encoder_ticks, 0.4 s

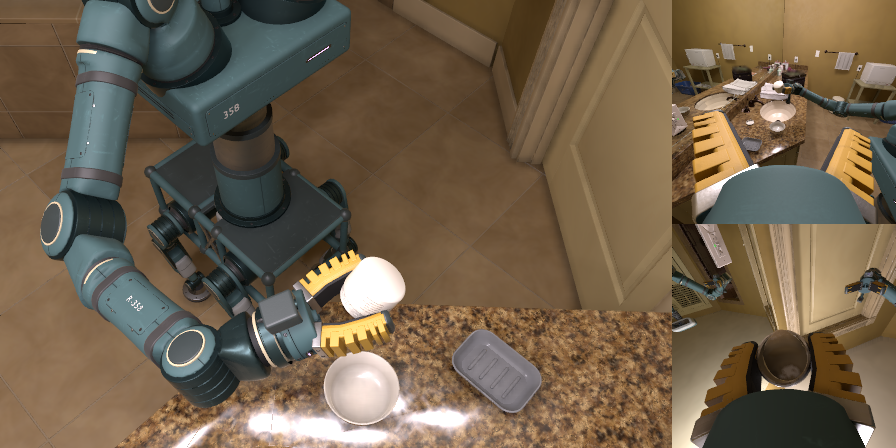R joints 65 105 114 79 145 -58 105, 654 -299 316, 45 85 27, -89 47 0, 49. L joints 21 19 3 100 65 83 51, 541 195 470, 18 -98 -7, -98 -18 -11, 87. Torso joints 217. Camera 834 -550 890, -39 42 -82, 72 70 2
2784,3242,3342,2952,3692,1384,3248,49,2286,2268,2086,3181,2791,2996,2631,87,217

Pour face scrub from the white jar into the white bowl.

2783,3242,3343,2952,3692,1384,3247,40,2286,2267,2086,3181,2791,2996,2631,87,217
